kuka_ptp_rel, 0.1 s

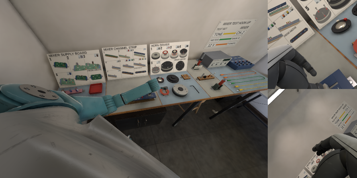R joints 9 44 20 106 121 -59 37, 436 -301 449, 0 100 10, 100 0 3, 96, tips 15 -12 123, 21 106 124, 4 106 125. L joints 31 13 -35 83 -9 -87 78, 538 202 70, 7 -7 -99, -69 -72 0, 10, tips 14 -29 124, 15 -65 126, 7 -44 74. Torso joints 428. Base. Head 35 50. Camera 93 43 641, 53 37 -76, 57 -82 0

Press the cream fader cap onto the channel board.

L: PTP_REL {A1 0.13, A2 0.08, A3 -0.21, A4 -0.10, A5 0.15, A6 0.02, A7 0.16}
L: GRIP(10.8)
